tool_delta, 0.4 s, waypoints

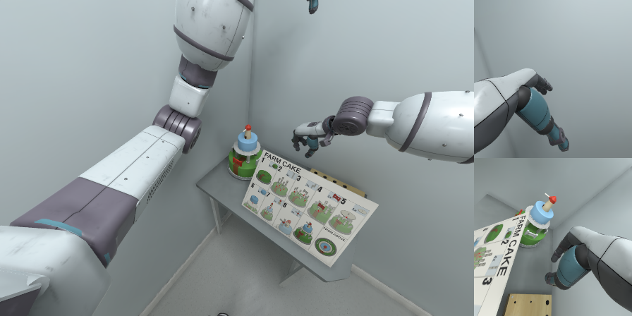R 281 459 498, 17 98 8, -54 3 84, 16, tips 21 32 153, 23 83 155, 9 54 93. L 207 -30 589, 60 74 30, -32 57 -76, 119, tips 22 14 152, 30 -130 154, 6 -130 154. Base. Camera 689, 0 71 70, 100 0 0

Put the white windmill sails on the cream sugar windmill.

R456385579501527487499t500499500i500500500m499500500 L499500500t500500500i500500500m500500500 B500500500
